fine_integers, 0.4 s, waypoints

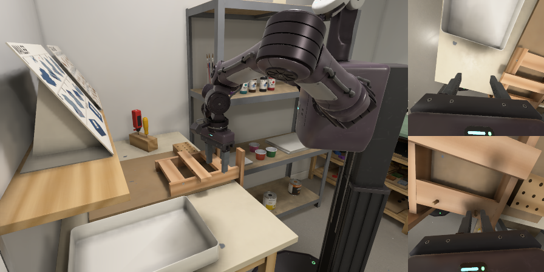R 496 -162 101, -1 -3 -100, 87 -50 0, 20. L 406 197 218, 0 -1 -100, 77 -64 0, 66. Base. Camera 294 861 574, 21 -91 -36, -97 -22 -1
49642,-16166,10131,27005,15685,-373,1993,40637,19660,21816,28355,13371,-45,6641,0,0,0

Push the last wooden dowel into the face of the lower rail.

49670,-16105,11102,27008,15705,-357,1993,40752,19660,21743,28356,13370,-59,6641,37,0,-12
